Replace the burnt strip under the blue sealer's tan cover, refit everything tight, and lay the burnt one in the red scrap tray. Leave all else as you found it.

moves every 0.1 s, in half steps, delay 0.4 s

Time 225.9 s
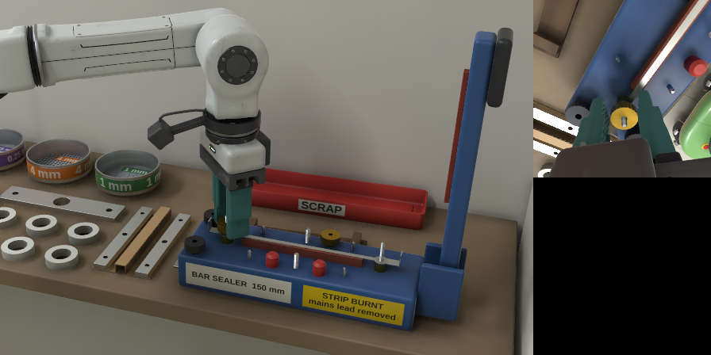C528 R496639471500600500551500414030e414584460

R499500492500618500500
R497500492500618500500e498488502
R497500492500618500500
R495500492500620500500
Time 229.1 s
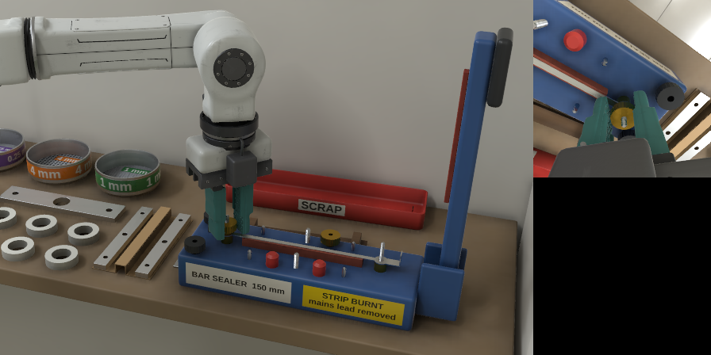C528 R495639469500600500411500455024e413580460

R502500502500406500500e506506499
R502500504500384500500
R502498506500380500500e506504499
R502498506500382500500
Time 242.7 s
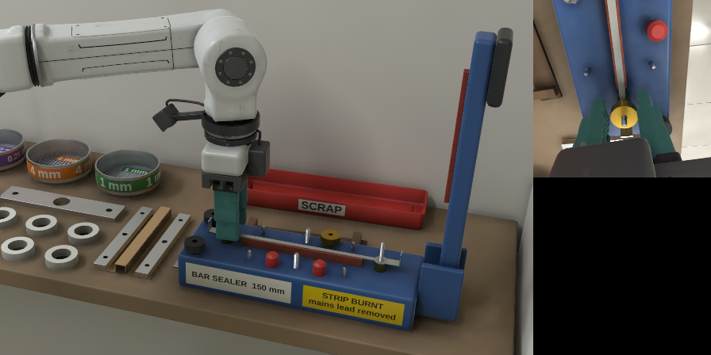C528 R496639470501600501489501401030e414584460

R500500500500496500500
R502500498500522500500
R502500498500532500500
R500500498500536500500e500490502
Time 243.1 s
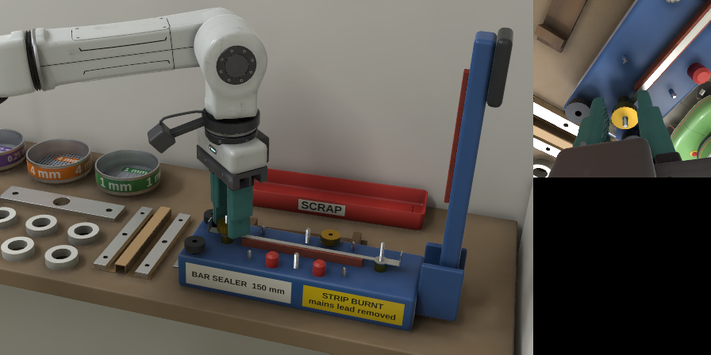C528 R496639472501600500557500418030e414585460

R500500498500538500500
R500500498500538500500
R500500500500498500500
hold
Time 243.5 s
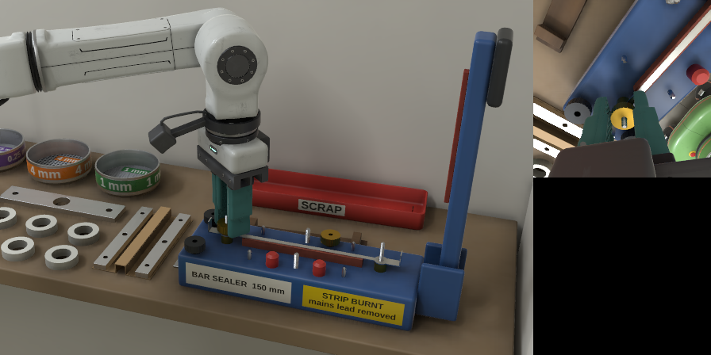C528 R496639471501600500550500413023e414585459

hold
hold
hold
R500500500500514500500
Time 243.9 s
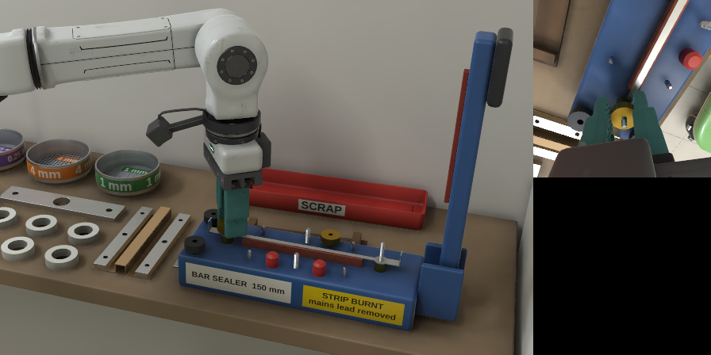C528 R496639471501600500535500406023e414584460

R500500498500530500500
R500500498500538500500
R500500498500538500510e502490502
R500500498500526500500
hold
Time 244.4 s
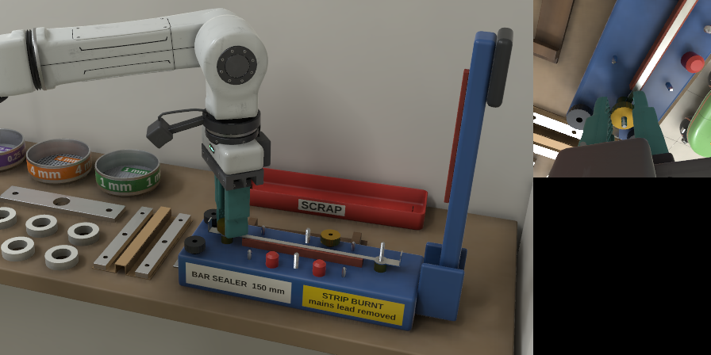C528 R496639471501600500535500406023e414585460

R500500500500506500500
hold
hold
hold
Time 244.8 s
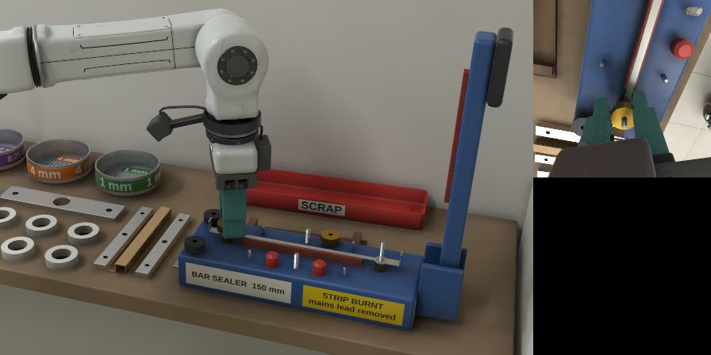C528 R496639471501600500514500401024e414583460

R500482498
R500466498
R504458496502504500500
R511460489502510500490
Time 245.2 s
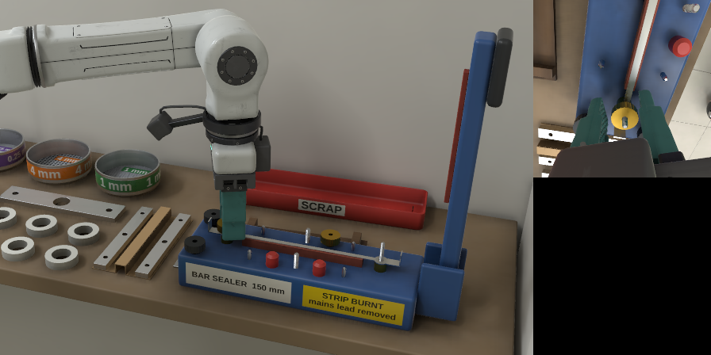C528 R496639471501600500511500401033e414583460

R528470472500522500500
R542486456500532502500
R550502450500540502500
R548514450500540500500e548502494
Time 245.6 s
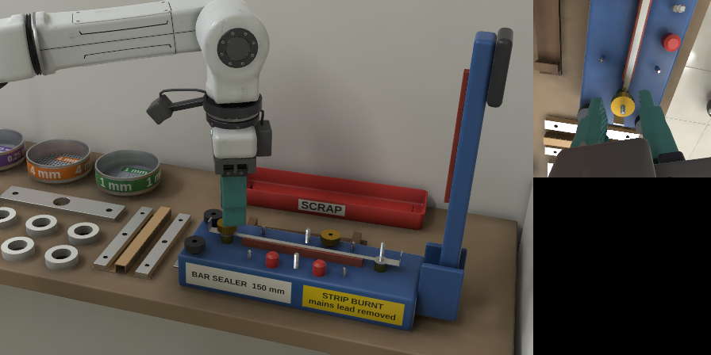C528 R497633470501600501509500400033e414581460

R533524465500530500500e532504495
R517528483500520500500
R505518494
R502506498
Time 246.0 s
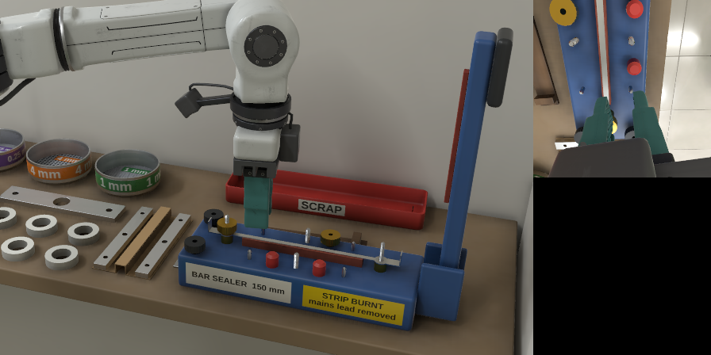C528 R506631461500600500485500401023e422579460

R500500500500500500500
hold
hold
R500514500
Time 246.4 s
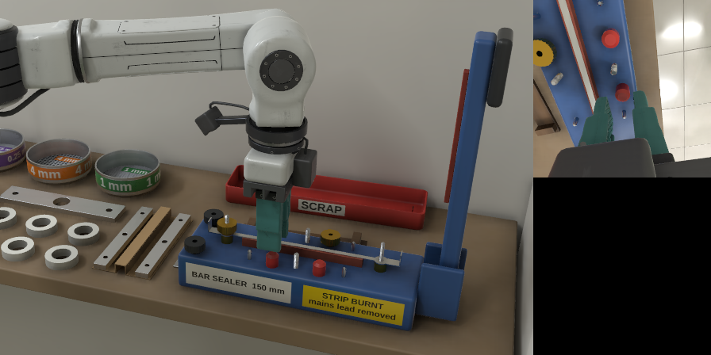C528 R509635457500600500473500404023e426580459

R500530500
R500536500
R498530500
R500518500
hold
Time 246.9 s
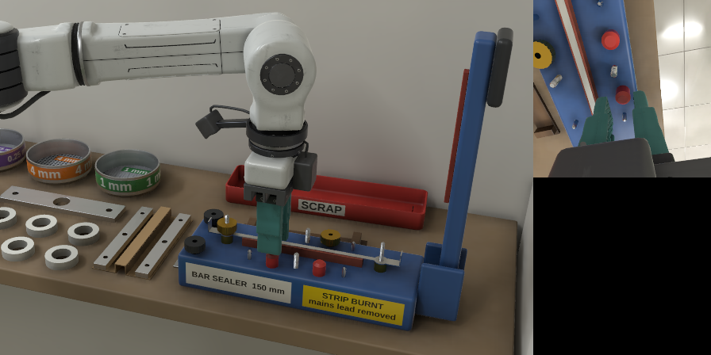C528 R509637457500600500473500404023e427581459

hold
R500498500500500500477
hold
hold
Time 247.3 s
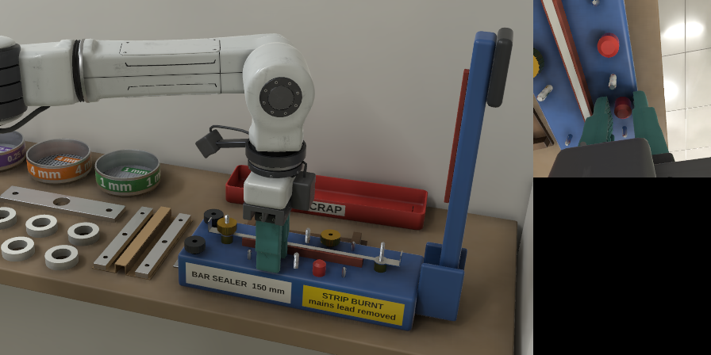C528 R509643458500600500473500404023e426585458

hold
hold
hold
hold
hold
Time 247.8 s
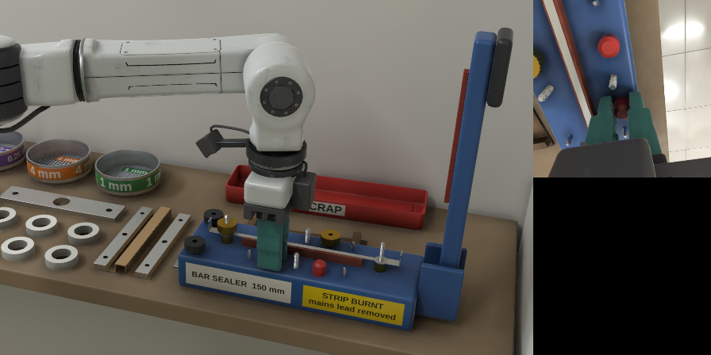C528 R509642458500600500473500404015e427585458

R500482500
R498464500
R492444505
R485436511e489458507
R468444527
R453464540
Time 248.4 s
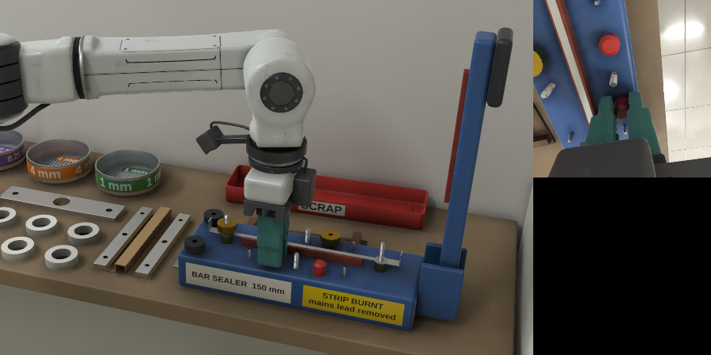C528 R509640458500600500473500404015e427584458

R444488549
R446504547
R463518533
R481524516500502500500
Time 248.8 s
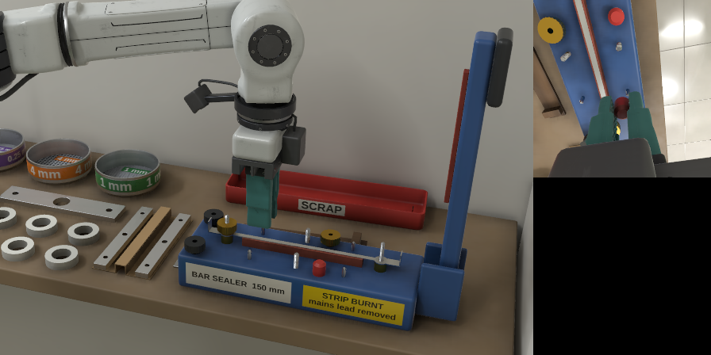C528 R504629462500600500473500404015e423577460

R494518504
hold
hold
hold
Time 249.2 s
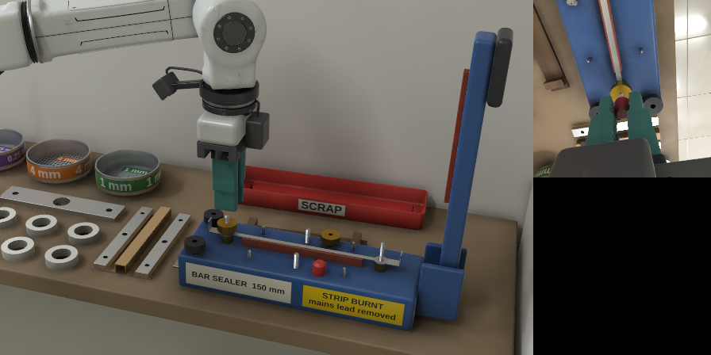C528 R495630470500600500472500404015e413578461

hold
R500502500
R500504500
R500508500
R500510500
R500512500
R500508498
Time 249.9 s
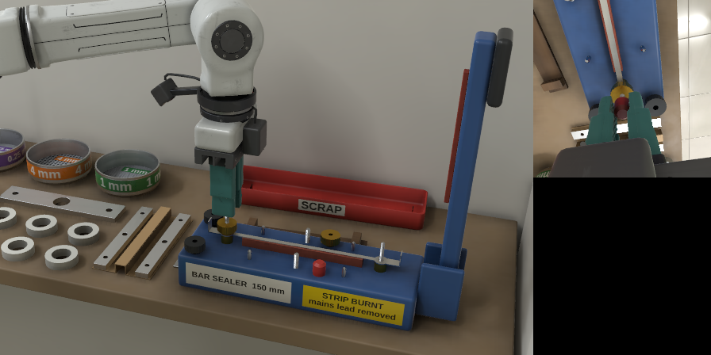C528 R494632470500600500472500404015e413579460

hold
hold
hold
R500506500
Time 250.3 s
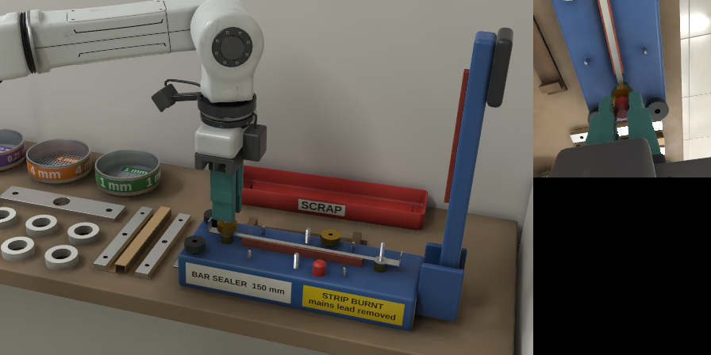C528 R494634471500600500472500404015e413581460

R500514500
R500516500
R500522500
hold
hold
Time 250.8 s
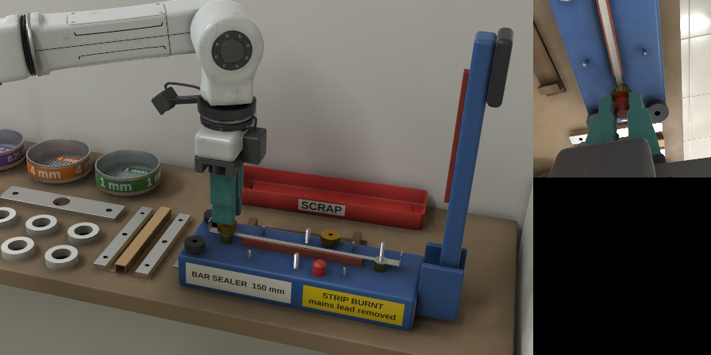C528 R494635470500600500472500404015e413581460

R500516500
R500510500e498498500
R500504500
R500498500
R500496500
hold
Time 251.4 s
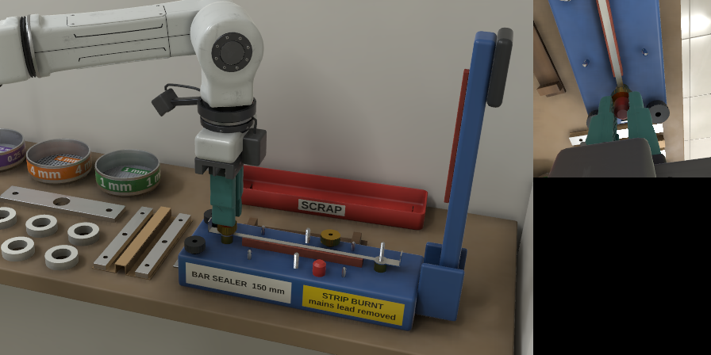C528 R494635470500600500472500404015e413581460

hold
R500500500
hold
hold
hold
R500498500500500500511
hold
hold
R500498500500498500500
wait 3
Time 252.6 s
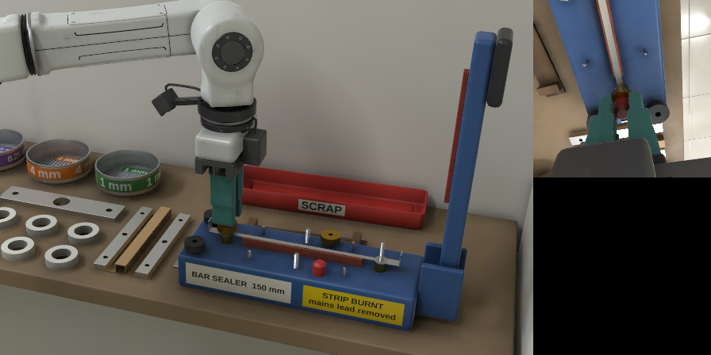C528 R494635470500600500472500404015e413581460

hold
R500482498
R502466500500500500506
R514458501
R532460499
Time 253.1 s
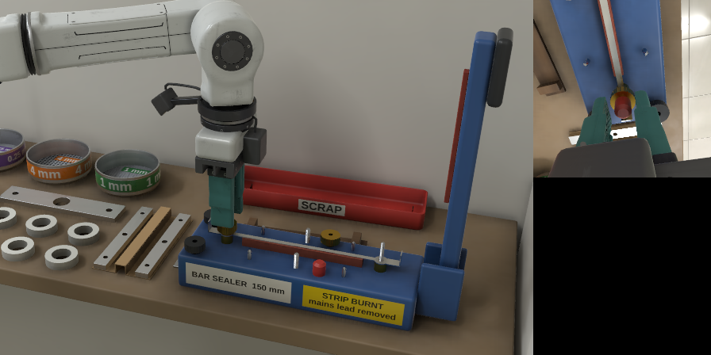C528 R494635470500600500473500404026e413580460

R560474499
R582488499
R594500498e595488486
R594508498e593492480
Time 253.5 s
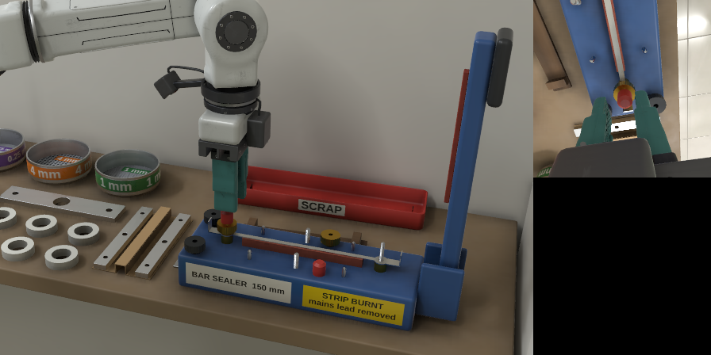C528 R496628471500600500473500404027e414578460

R582524499e582504477
R566540500e568512478
R540544501
R518538500
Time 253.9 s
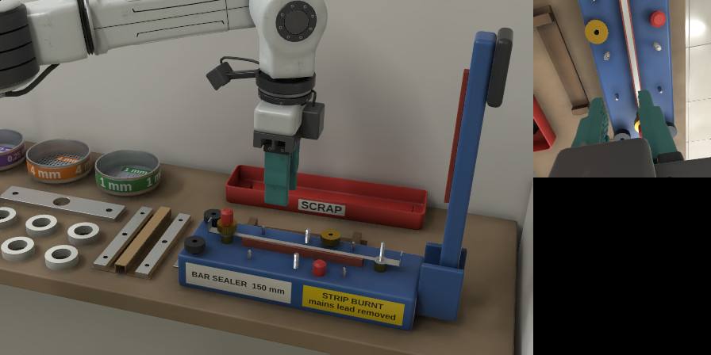C528 R514626470500600500472499404032e430575459

R504520502
R502508500
hold
hold
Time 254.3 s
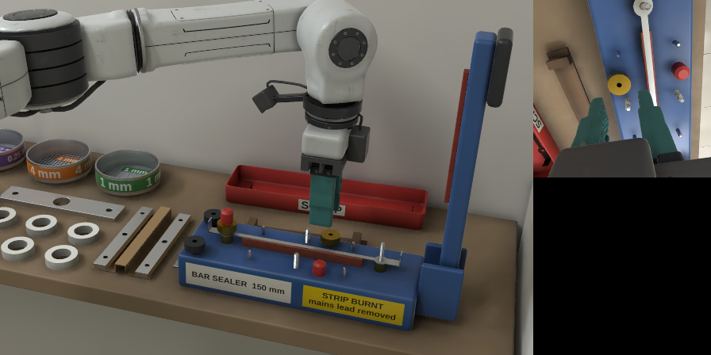C528 R526634470500600500473499404032e445577454

hold
R500514500500502500500
R500528500
R500534498
R500530498
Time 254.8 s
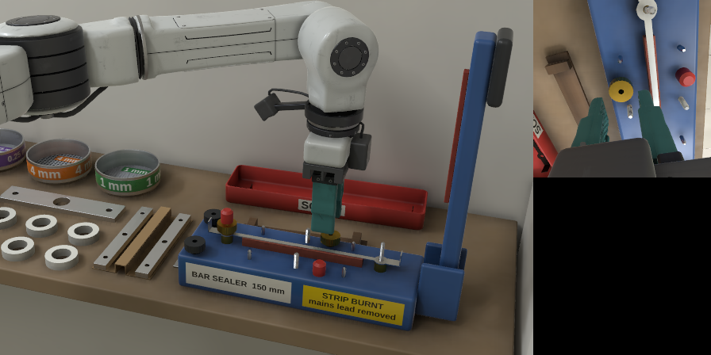C528 R526636470500600500472500404032e445578454

R500520500
hold
hold
R500498500500500500468
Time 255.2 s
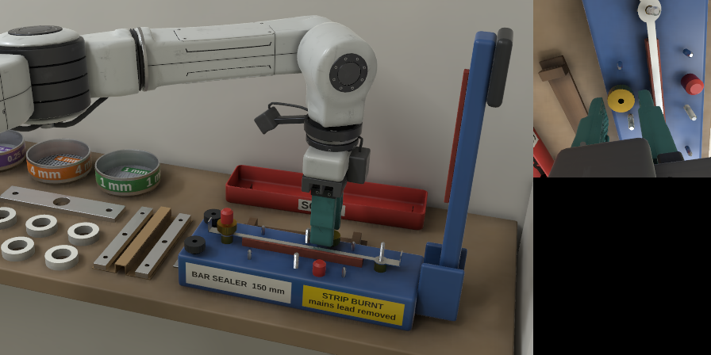C528 R526641470500600500472500404032e445581454

hold
hold
hold
hold
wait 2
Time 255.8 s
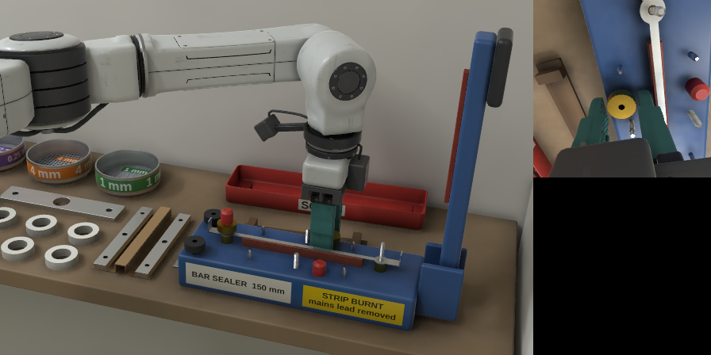C528 R526643470500600500472500404027e445582453

hold
R500482498
R502460498500496500500
R507440493500474500500
R517432483500448500500e514464497
R533446465500426500500e527470490
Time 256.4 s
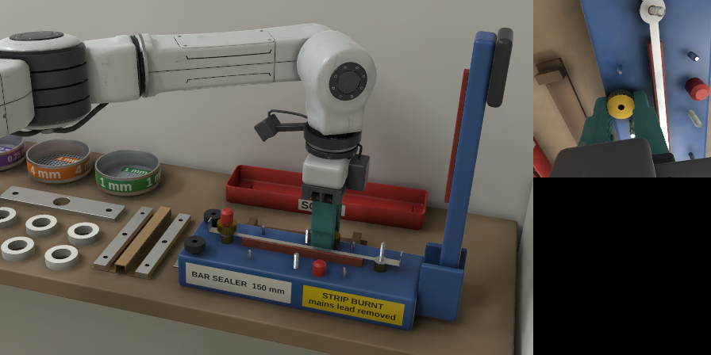C528 R526643470500600500472500404023e445582453

R548466452500414500500e545478482
R555492443500414500500
R552502445500422500500
R535518463500444500500
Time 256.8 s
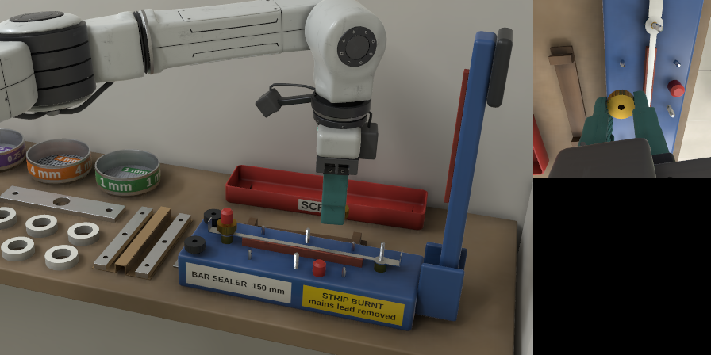C528 R529630468500600500497500400023e447577453

R519526482500468500500
R505518494
hold
hold
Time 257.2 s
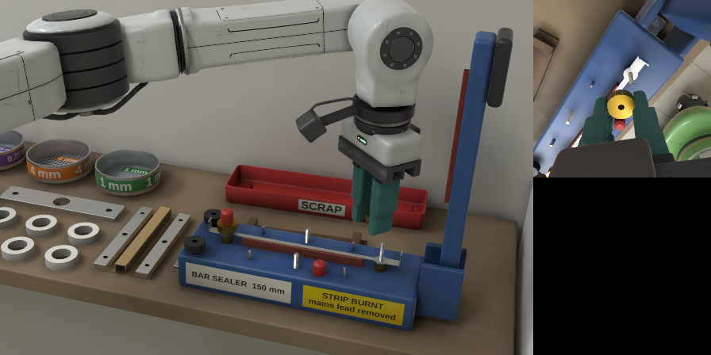C528 R539629456500600500553500415023e457575449

R500498502500498500500
hold
hold
R500500498
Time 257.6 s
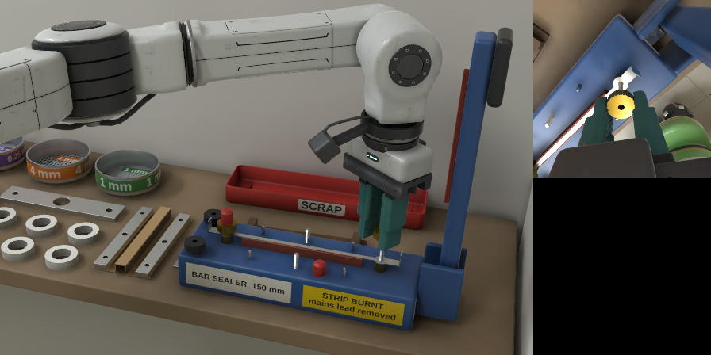C528 R541632455500600500561500420023e459577447

R500502498
R500506500
R500508500
R500510500
R500510500
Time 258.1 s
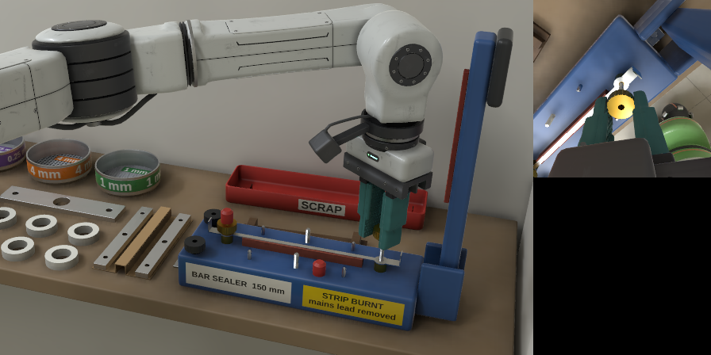C528 R541632455500600500561500421023e459577447

R500510500
R500508500
R500508500
R500510500
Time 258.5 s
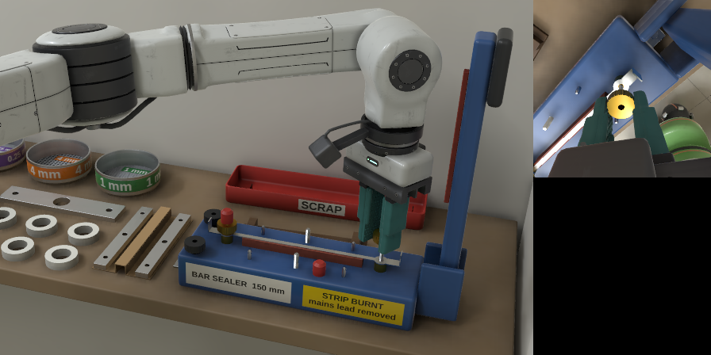C528 R541634455500600500561500421023e459578447

R500510498
R500510498
R500508500
R500510500
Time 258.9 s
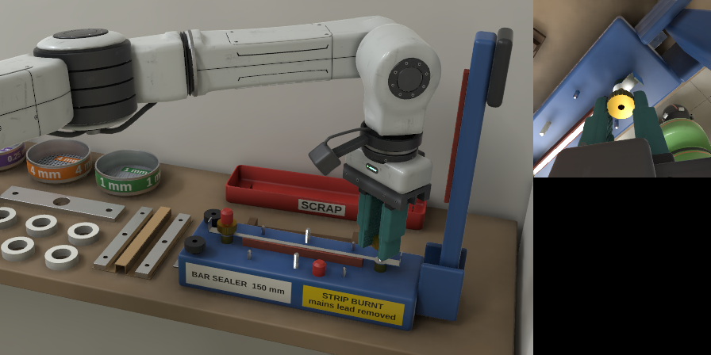C528 R541636455500600500561500421023e459579447

R500508500
hold
hold
R498502502500550500505e498492502
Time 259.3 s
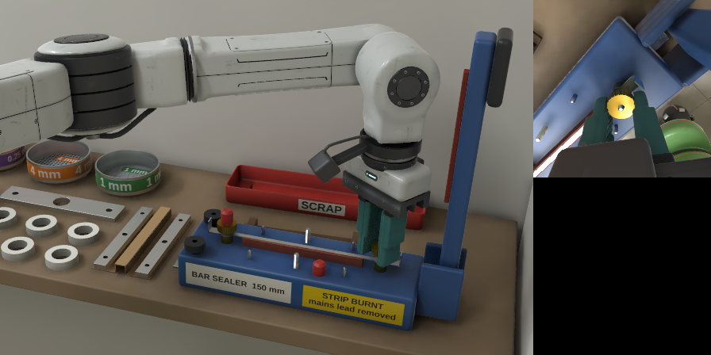C528 R541638455500600500561500421023e459581447

R496502504500598500500
R497502506500618500500
R499502506500620500500
R499502508500620500500e500496500
